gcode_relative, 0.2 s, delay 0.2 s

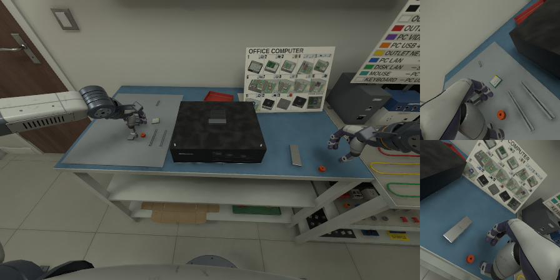R 463 -388 109, 0 0 -100, 100 1 0, 37, tips 15 21 124, 24 72 126, 7 73 126, -10 40 66, -21 39 60. L 580 336 60, 0 -1 -100, -100 -2 0, 67, tips 15 -6 124, 24 -88 126, 7 -88 125, -10 -40 66, -22 -39 59. Base. Head 4 48. Camera 128 5 508, 67 5 -74, 7 -100 0

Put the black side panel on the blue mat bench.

T1 G91 G1 X17.0 Y49.6 Z4.8 A0.1 B-0.2 C0.4 S37.0
T2 G91 G1 X0.5 Y-0.3 Z18.8 A0.0 B0.0 C0.0 S66.9
